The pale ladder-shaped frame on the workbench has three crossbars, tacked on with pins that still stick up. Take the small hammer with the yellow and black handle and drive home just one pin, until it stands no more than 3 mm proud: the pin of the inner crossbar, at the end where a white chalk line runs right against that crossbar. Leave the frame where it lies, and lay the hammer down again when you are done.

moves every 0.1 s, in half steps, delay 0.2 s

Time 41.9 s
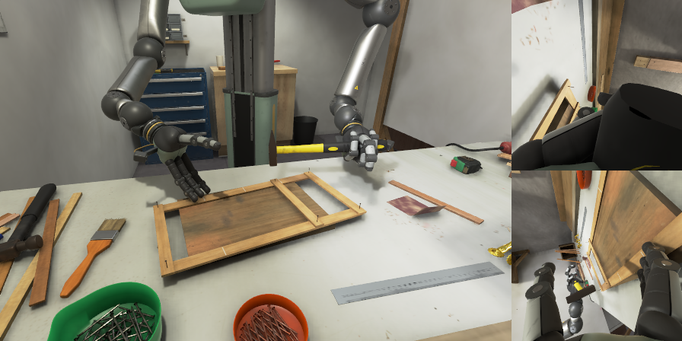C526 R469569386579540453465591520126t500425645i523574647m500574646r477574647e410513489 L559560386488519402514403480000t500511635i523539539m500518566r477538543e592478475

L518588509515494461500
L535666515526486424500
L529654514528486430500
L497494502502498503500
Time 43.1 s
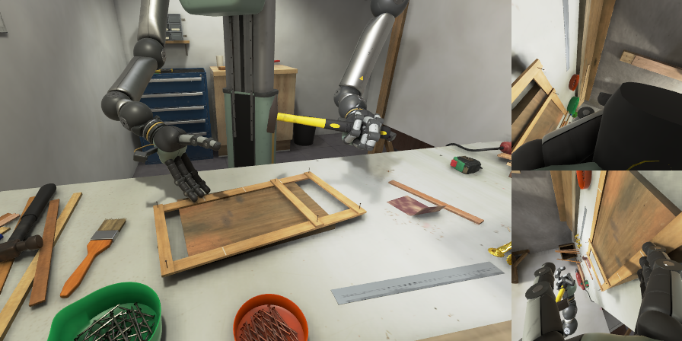C526 R469569386579541453465591520126t500425645i523574646m500574647r477574647e410514489 L560566386491522403505403477000t500511635i523539539m500518566r477538543e587486475

L480380499487510548500
L491400501495504518500
Ri500502500 L507472507510496479500
L509498506507496478500
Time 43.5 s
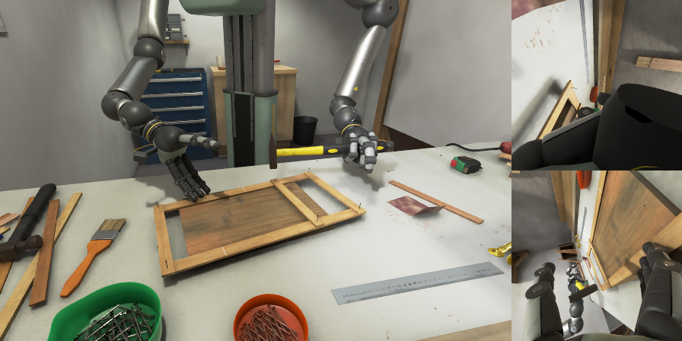C526 R469569386579541453465591520126t500425645i523574646m500574647r477574647e410513489 L560564386492524403504403476000t500511635i523539539m500518566r477539543e591479474

L502498503503498493500
hold
Rm500505498
hold
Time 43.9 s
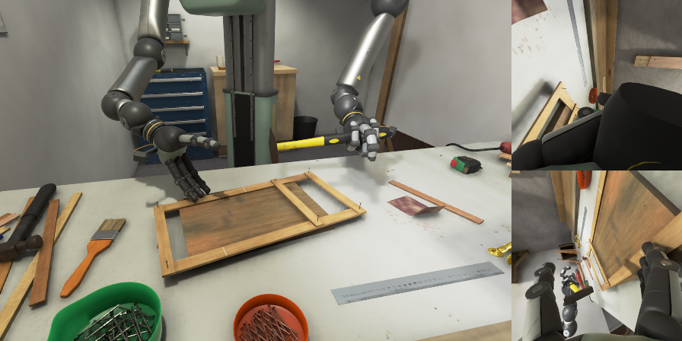C526 R469569386579540453465591520126t500425645i523574647m500574647r477574647e410514490 L562564387498529404491405472000t500511635i523539539m500518566r477539543e592479474

hold
hold
L489490498492506527500
L479476495484510552500m500462455
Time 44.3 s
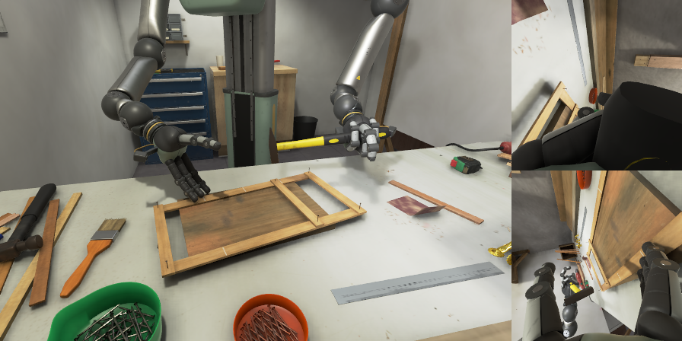C526 R469569386579540453465591520126t500425645i523574647m500574647r477574647e410514490 L562564387498529404491405472000t500511635i523539539m500518566r477539543e592479474

L478440493485512559500m500462456
L481420494487510548500m500462456
L496482501498502511500
L514572510513492469500
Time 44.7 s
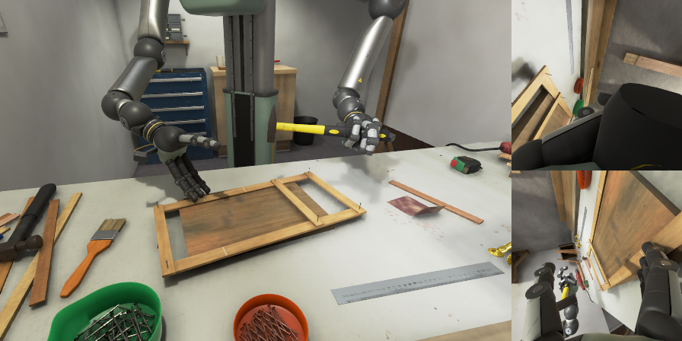C526 R469569386579540453465591520126t500425645i523574647m500574647r477574647e410514490 L558555385484515402520404482000t500511635i523539539m500518566r477539543e593477474

L533654516526486431500
Ri500503498m500505497 L536670517529484422500m500462456
L506532505509496484500
L472372495485512559500
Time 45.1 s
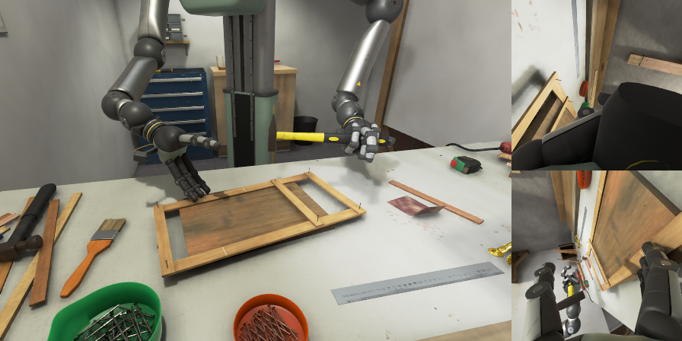C526 R469569386579541453465591520126t500425645i523574647m500574647r477574647e410514490 L563576387497528404492404473000t500511635i523539539m500518566r477539543e584491476

Rm500505498 L466332489473514574500m500462455e555414484
Ri500503499 L474378494482512556500m500462456e533444487
L493472500496504512500e507488495
L513568508510494469500m500462456
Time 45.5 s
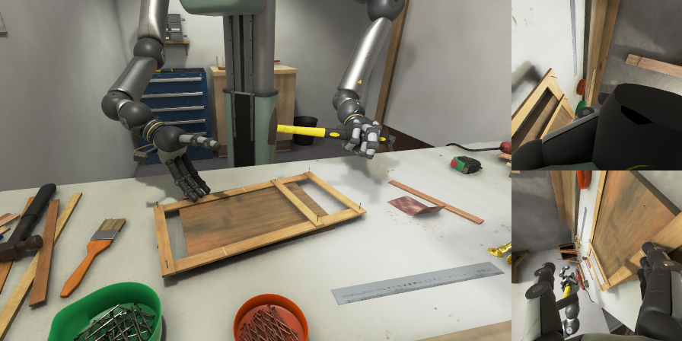C526 R469569386579540453465591520126t500425645i523574646m500574646r477574647e410513489 L558556385485516402521404482000t500511635i523539539m500518566r477539543e593477474

L532652515525486430500
L536670517529484422500
Rm500504499 L506530505508496487500
L474370494483512560500
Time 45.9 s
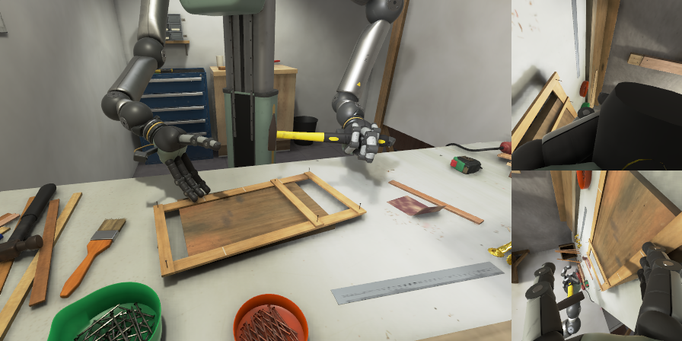C526 R469569386579540453465591520126t500425645i523574646m500574646r477574647e410513489 L563576387497528404491404472000t500511635i523539539m500518566r477539543e583491476

L466330489473514574500
L471372493482512558500m500462455
L493472500496504512500m500462457
L514568507510494469500m500462456
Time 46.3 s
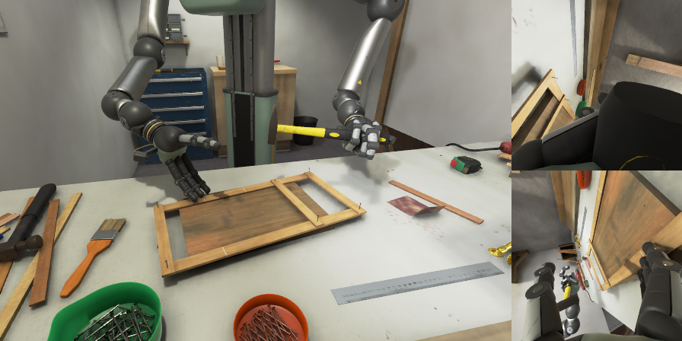C526 R469569386579541453465591520126t500425645i523574646m500574647r477574647e410513489 L559559386487518402516403480000t500511635i523539539m500518566r477539542e591479475

Ri500502500 L532652515523486431500
Rm500505498 L534670518529484422500
L506532508510496486500
L474370494485512559500
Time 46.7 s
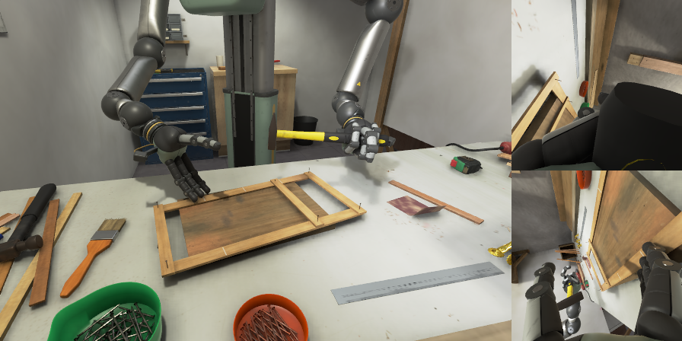C526 R469569386579541453465591520126t500425645i523574646m500574647r477574647e410513489 L561570386493524403499403476000t500511635i523539539m500518566r477539542e588485476

L466330489473514574500e556414483
L473372492480512560500m500462455e536442485
Ri500503498 L493474500496504512500m500462456
L513572508512494468500m500462456
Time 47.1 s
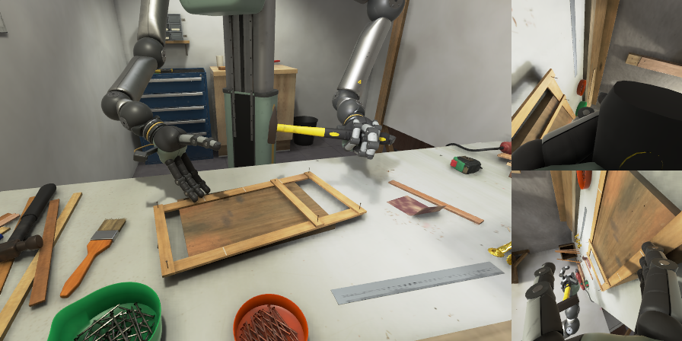C526 R469569386579541453465591520126t500425645i523574647m500574647r477574647e410513489 L559559386487518402516403480000t500511635i523539539m500518566r477539542e591479475

L532654515525486430500
L536672517529484422500
L506530505507496486500
L474370494485512559500r500450476
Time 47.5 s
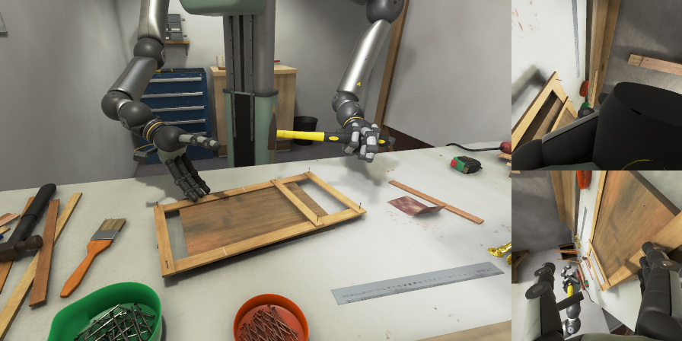C526 R469569386579541453465591520126t500425645i523574646m500574647r477574647e410514489 L562576387497528404491404472000t500511635i523539539m500518566r477539542e584491476

L466330489476514575500m500462456
Ri500502499 L473376492481512557500m500462455
L493472500495504513500m500462456
L516570509511494470500m500462455
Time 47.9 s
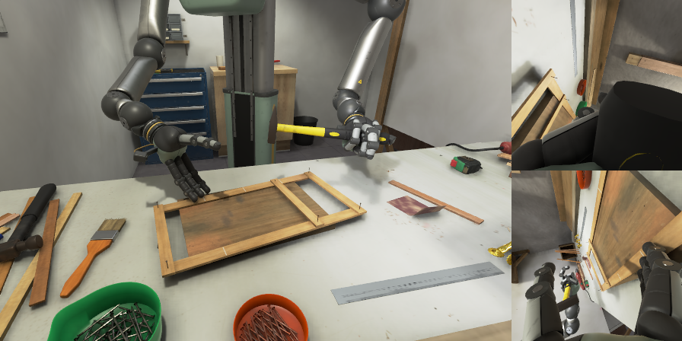C526 R469569386579541453465591520126t500425645i523574646m500574647r477574647e410513489 L559559386487518403516403480000t500511635i523539539m500518566r477539542e592479475

Rm500505497 L532652515526486431500m500462457
L534672518529484422500
L506532505507496486500m500462456
L474368494483512560500
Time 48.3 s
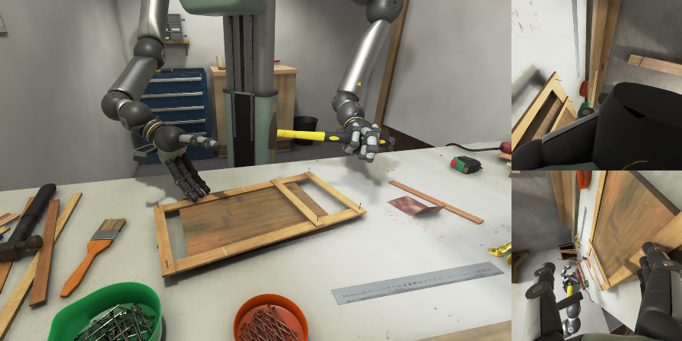C526 R469569386579541453465591520126t500425645i523574646m500574647r477574647e410514489 L562576387497528404492404472000t500511635i523539539m500518566r477539542e584491476

Ri500502500 L466328489474514576500e558410485
L473374492481512557500
L493472500496504512500
Rm500505499 L514570510512494468500
